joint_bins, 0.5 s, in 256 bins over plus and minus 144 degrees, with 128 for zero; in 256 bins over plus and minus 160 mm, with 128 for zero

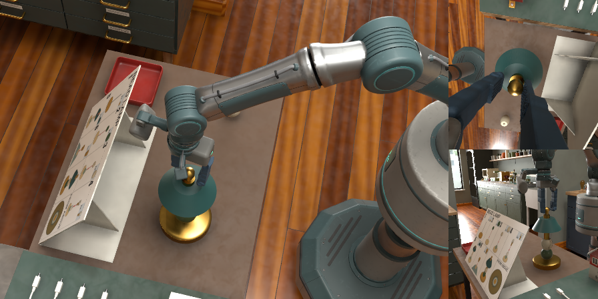R joints -44 50 66 0 64 118, 528 482 1032, -1 0 -100, 96 26 -1, 37. Torso joints 260. Base. Camera 187 976 2241, 22 -43 -88, -81 -58 8

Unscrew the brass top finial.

128 127 129 128 128 151 59 128 128 128 128
